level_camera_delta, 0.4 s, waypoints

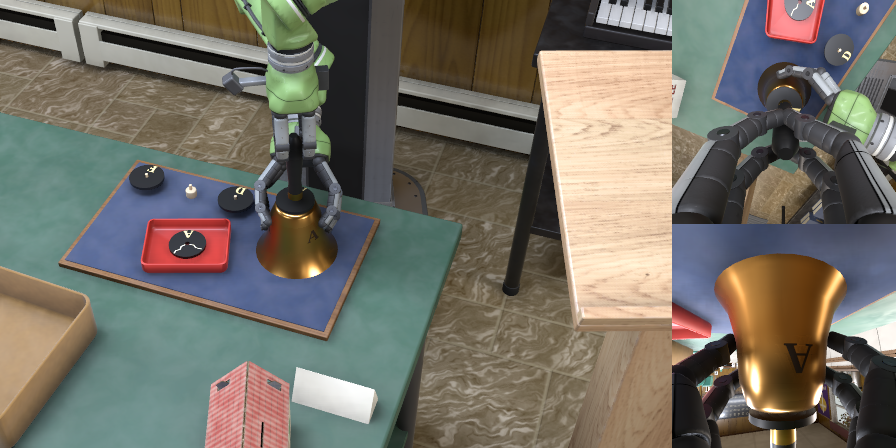R -49 993 1018, -3 58 -82, 100 0 -4, 79, tips 19 -49 147, 18 46 146, -18 40 147, -18 -43 147. L -51 851 1016, 0 100 0, -13 0 99, 0, tips 19 4 146, 18 -5 145, -18 -4 146, -18 5 146. Base. Camera 1065, 1 70 71, 100 -1 0

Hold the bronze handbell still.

R500501501500500500485t500521499i500465494m500474495r500531494 L500501501500502500500t500468477i500543464m500543464r500457464
